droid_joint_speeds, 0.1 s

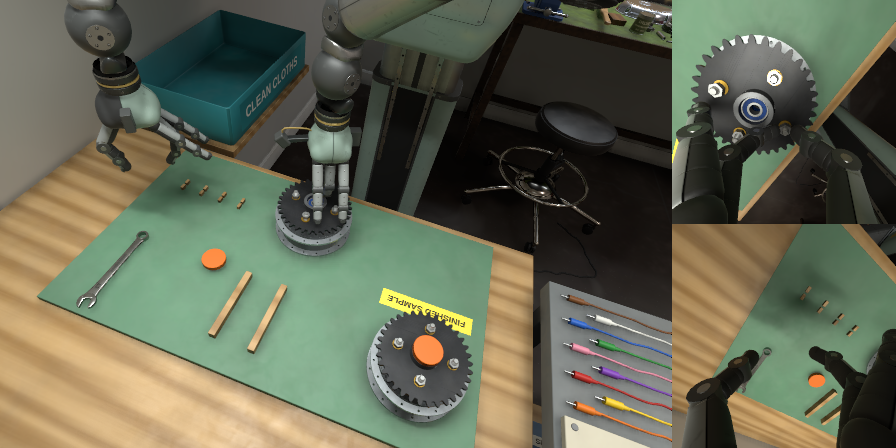R joints 115 64 -127 110 -74 6 3, 466 -390 145, -1 0 -100, -64 77 0, 58, tips 0 -39 145, 23 103 129, 0 37 146, -23 101 131. L joints 112 -13 -121 110 -50 9 -123, 344 -89 103, 0 0 -100, -89 -45 0, 11, tips 0 16 144, 23 -86 142, 0 -12 146, -23 -86 141. Torso joints 762. Base. Camera 869 65 626, -64 -15 -76, -34 94 10

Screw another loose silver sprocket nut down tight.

[0.00, 0.00, 0.00, 0.01, 0.00, 0.00, 0.00, 0.54, 0.000, 0.000, 0.000, 0.000, 0.000, 0.000, 0.000, 0.000, 0.000, 0.000, 0.000, 0.000, -0.30, 0.12, 0.21, -0.05, -0.38, -0.16, 2.03, 0.91, 0.000, 0.010, 0.002, 0.000, 0.000, 0.000, 0.000, 0.000, 0.000, 0.000, 0.000, 0.000, 0.000, 0.000, 0.000, 0.00]
